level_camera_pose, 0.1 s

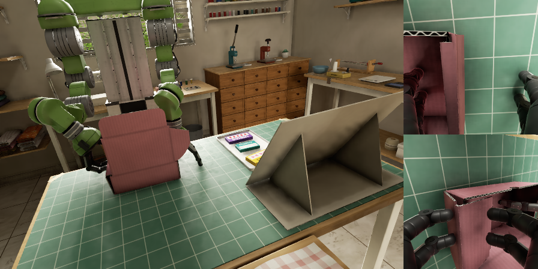R -338 386 683, 53 83 16, 80 -55 24, 40, tips 19 -28 130, 18 28 131, -18 28 130, -18 -28 130. L -123 438 713, 0 100 -1, 96 0 27, 126, tips 19 74 146, 18 -74 147, -18 -74 148, -18 74 146. Base. Camera 453, -4 41 91, 100 9 0
R415596421553583516580445524040t500500500i500500500m500500500r500500500 L469610428500600499596500527126t500500500i500500500m500500500r500500500 B500500500

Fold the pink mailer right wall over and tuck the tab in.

R417597421553583516579444524041 L469613429506600501596494528117i500512504m500505501
